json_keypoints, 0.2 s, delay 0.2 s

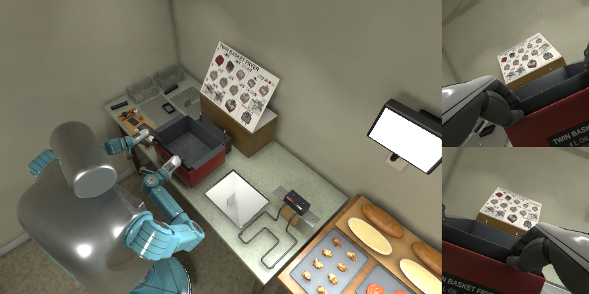R 470 46 973, 63 21 -75, 77 -34 55, 1, tips 16 40 124, 21 58 127, 4 55 127. L 507 218 973, 52 -37 -77, -82 3 -57, 3, tips 15 -40 123, 22 -59 127, 4 -56 126. Base. Camera -112 -590 2139, 52 35 -78, 55 -84 -1
{"right": {"points": [394.5, 21.2, 1063.4, 461.8, 50.0, 967.7, 478.1, 42.8, 979.3], "thumb": [16.1, 40.3, 123.9], "index": [21.3, 58.4, 126.6], "middle": [3.6, 54.8, 127.2]}, "left": {"points": [445.1, 262.3, 1066.2, 497.6, 218.4, 967.1, 516.2, 217.6, 979.8], "thumb": [15.1, -39.9, 123.2], "index": [22.1, -58.8, 127.1], "middle": [4.4, -56.2, 125.7]}, "base": [0.0, 0.0, 0.000]}

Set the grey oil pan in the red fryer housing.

{"right": {"points": [393.3, 22.1, 1073.2, 457.7, 51.6, 975.3, 479.2, 42.2, 990.6], "thumb": [16.0, 35.7, 123.8], "index": [21.9, 61.4, 125.5], "middle": [3.6, 59.0, 126.3]}, "left": {"points": [443.9, 262.2, 1075.4, 493.4, 218.3, 974.3, 517.2, 217.4, 990.5], "thumb": [15.1, -35.4, 123.7], "index": [21.0, -62.1, 126.5], "middle": [4.4, -60.3, 125.5]}}
